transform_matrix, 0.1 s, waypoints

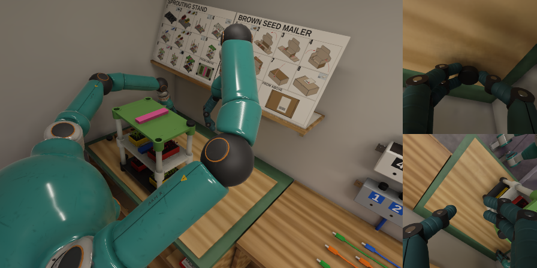R 488 -50 400, -1 1 -100, -86 51 1, 39, tips 0 -29 145, 12 28 147, -12 28 146. L 614 588 44, 27 16 -95, -51 86 -1, 21, tips 0 19 145, 12 -19 146, -12 -19 146. Base. Camera 109 -509 768, 46 68 -57, 86 -51 8
right matrix: -0.512 -0.859 -0.006 0.488 -0.859 0.512 0.005 -0.050 -0.001 0.008 -1.000 0.400; gripper: 0.039; thumb: 0.000 -0.029 0.145; index: 0.012 0.028 0.147; middle: -0.012 0.028 0.146
left matrix: -0.814 -0.515 0.271 0.614 -0.490 0.857 0.156 0.588 -0.312 -0.006 -0.950 0.044; gripper: 0.021; thumb: 0.000 0.019 0.145; index: 0.012 -0.019 0.146; middle: -0.012 -0.019 0.146
base: 0.000 0.000 0.000

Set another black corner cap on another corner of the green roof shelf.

right matrix: -0.512 -0.859 0.006 0.488 -0.859 0.512 0.005 -0.050 -0.008 -0.003 -1.000 0.400; thumb: 0.000 -0.028 0.145; index: 0.012 0.028 0.146
left matrix: -0.814 -0.515 0.269 0.598 -0.491 0.857 0.155 0.562 -0.311 -0.006 -0.950 0.046; gripper: 0.007; thumb: 0.000 -0.001 0.136; index: 0.012 -0.003 0.141; middle: -0.012 -0.003 0.140
